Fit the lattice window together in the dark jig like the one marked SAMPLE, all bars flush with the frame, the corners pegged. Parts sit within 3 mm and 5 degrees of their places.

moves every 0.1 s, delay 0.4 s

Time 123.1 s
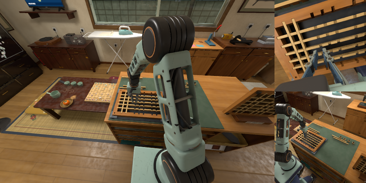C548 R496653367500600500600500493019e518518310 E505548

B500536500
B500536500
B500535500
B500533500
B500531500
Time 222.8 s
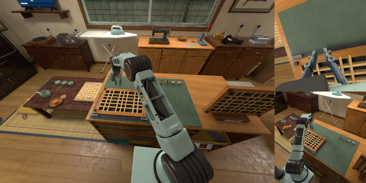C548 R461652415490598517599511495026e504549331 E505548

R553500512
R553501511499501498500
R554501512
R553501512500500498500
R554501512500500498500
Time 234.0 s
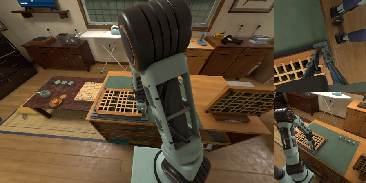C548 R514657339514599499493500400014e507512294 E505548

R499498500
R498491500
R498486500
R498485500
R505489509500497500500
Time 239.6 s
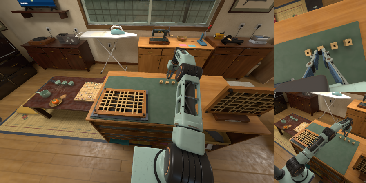C548 R584646437501598517600500492014e561565340 E505548

R458500474500500500500
R456501474
R457500474
R456500474
R456500474
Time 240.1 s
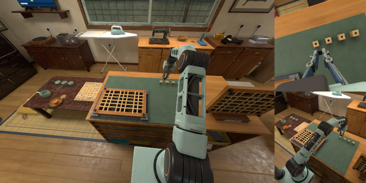C547 R564644426502598519600500492014e554543333 E505548

R456501474
R458501475
R458500475
R458502475
R462505478
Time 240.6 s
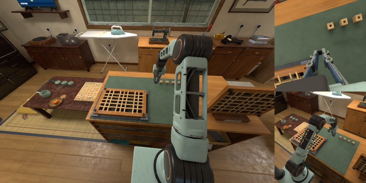C548 R542644413502598519600500492014e542530325 E505548

R471509483
R484513491
R494512496
R498506499
hold
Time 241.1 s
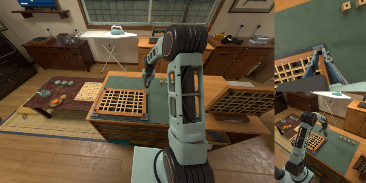C547 R521647401502598518600500492014e531524319 E505548

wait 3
R500501500
R500503500
R500505500
R500506500
R500506500
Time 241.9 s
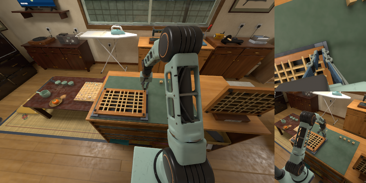C547 R520649400501598518600500492014e530525320 E505548

R500506500
R500507500
R500508500
R500510500
R501510500499500500500
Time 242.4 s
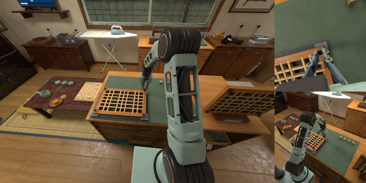C547 R520651400501598518600500492014e530526322 E505548

R501512500
R501512499
R500512499
R500513499
R500516500
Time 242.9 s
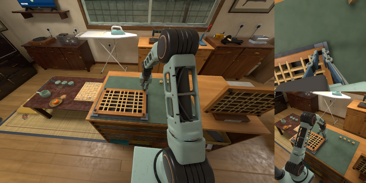C547 R520653401501598518600500492014e530527323 E505548

R500518500
R500520499
R500516499
R500514499
R500517499
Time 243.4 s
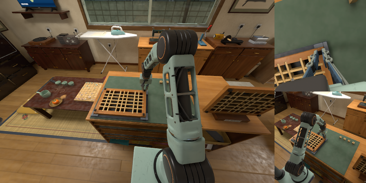C547 R520655401501598519600500492014e529528325 E505548

R500519499
hold
R500516499
R500513499
R500511499
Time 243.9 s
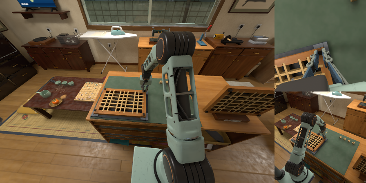C547 R519657402501598519600500492014e529529325 E505548

R500508499
R500506499
R500503499
R500501499
R500500499
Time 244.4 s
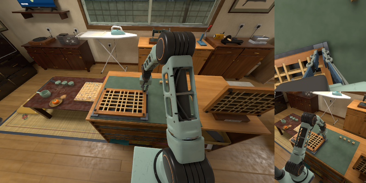C547 R520657401501598519600500492014e529529325 E505548

hold
hold
R500500499499500500540
hold
hold
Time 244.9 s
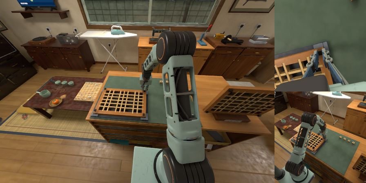C548 R520657400501598518600500492014e529529324 E505548

R500500500500500500500
hold
hold
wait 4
R500500500
hold
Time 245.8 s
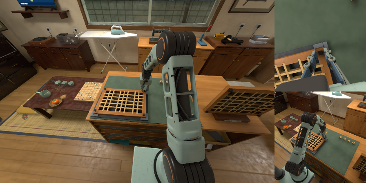C547 R520657400501598518600500492041e529529324 E505548

R500497500
R500492499
R500487497
R500484497e505491492
R501481496499500500500
R505474495497500500500
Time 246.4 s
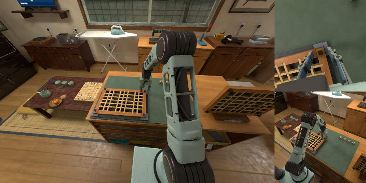C548 R520654400501598518600500492054e529528323 E505548

R512468493496500500500
R526467487495500501500
R536471481494500501500
R542475479494500501500
R542478478494500500500
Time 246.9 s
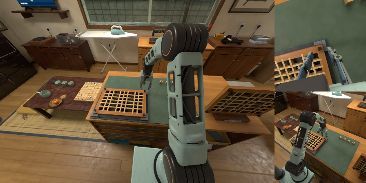C548 R524641397501599514600500492054e533521317 E505548

R541480479494500500500
R536482482495500500500
R526488487496500500500
R516492491497500500500
R507497496
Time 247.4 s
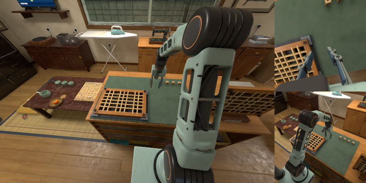C547 R546627385500600504600500492054e543514307 E505548

hold
hold
R490502498500496499471
R477503494500492500500
R462505490500488500500
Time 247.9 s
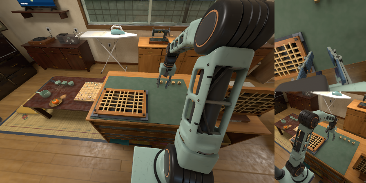C548 R552625382500600500600500492054e546512304 E505548

R451507487500484500500
R443508485500481500500
R440508485500480500500
R441508485500480500500
R441508484500480500500
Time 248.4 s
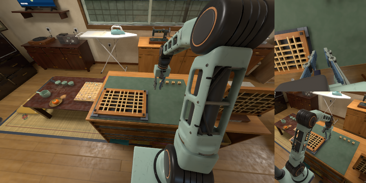C548 R536627378500600500599500510025e541511303 E505548

R441508484500480500500
R440509484500479501500
R439509484499480501500
R441508485499480500500
R440508485500480500500
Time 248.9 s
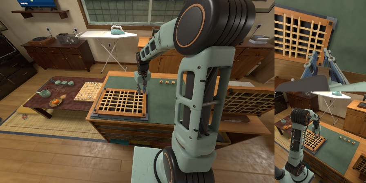C547 R504631370501600501588499547025e531511303 E505548

R442509484500480501500
R441509483500480501500
R441508485500480501500
R439508485500480501500
R441509484500480501500
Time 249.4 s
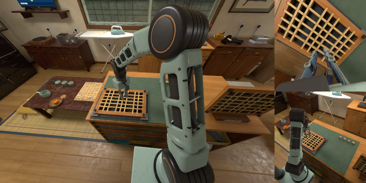C547 R471636361501600500564500577025e519516308 E505548

R441509484501480501500
R443508485501481501500
R447510486500481501500
R456513488500483500500
R472516493500490501500
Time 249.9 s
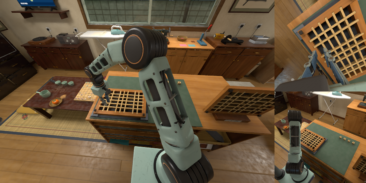C548 R434641352500600500526500596025e502527313 E505548

R487516497
R496510500
hold
hold
hold
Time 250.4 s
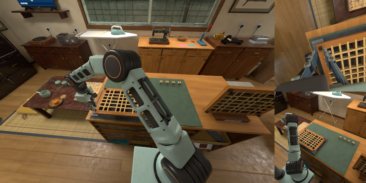C548 R418648348500600500507500600025e489539315 E505548

R500502500
R500505500
R500508500
R500509500
R500508500
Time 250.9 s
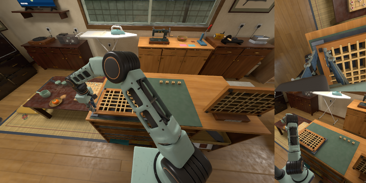C548 R418649347499600500507500600025e489539315 E505548

R500506500
R500504500
R500503500
hold
hold
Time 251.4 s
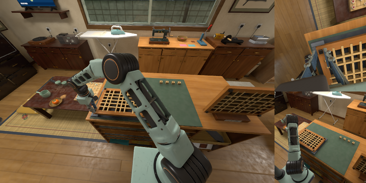C548 R418653347499600500507500600025e488541316 E505548

hold
R500500500500500500474
hold
hold
hold
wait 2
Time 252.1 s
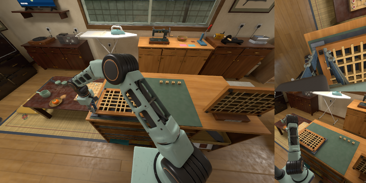C548 R418654347499600500507500600023e488541316 E505548

hold
R500500499
R501501499
R501502499
hold
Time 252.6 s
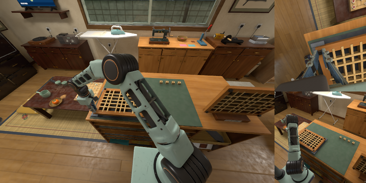C548 R418654347499600500507500600014e488541316 E505548

R501504500
R500504500
R500505500
R500506500
R500507499
hold
R501508500
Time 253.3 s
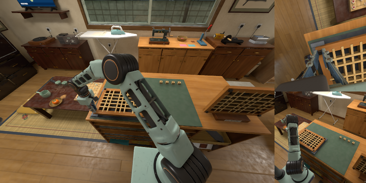C547 R417654348499600500507500600014e488541316 E505548

hold
R500509500
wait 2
R501506500
R501503500
R501501500
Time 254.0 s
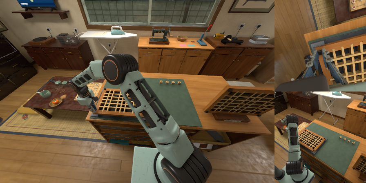C547 R417654348499600500507500600014e487542316 E505548

R502501500
hold
hold
hold
R502502500
R501503500
